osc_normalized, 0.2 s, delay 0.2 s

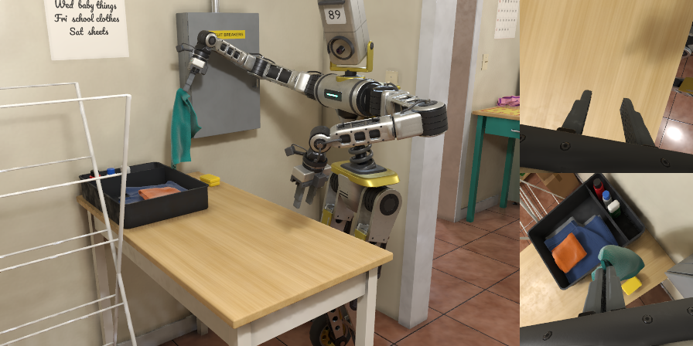R 544 -386 411, 45 0 -89, -16 -98 -8, 2. L 384 309 142, 9 -30 -95, -95 -31 0, 40. Base. Camera 1020 1529 631, -36 -89 -28, -92 38 -1

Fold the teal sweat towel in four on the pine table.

[-0.051, 0.128, 0.012, -0.079, 0.021, 0.177, 1.00, 0.000, 0.000, 0.000, 0.000, 0.000, 0.000, 0.26, 0.000, 0.000, 0.000]
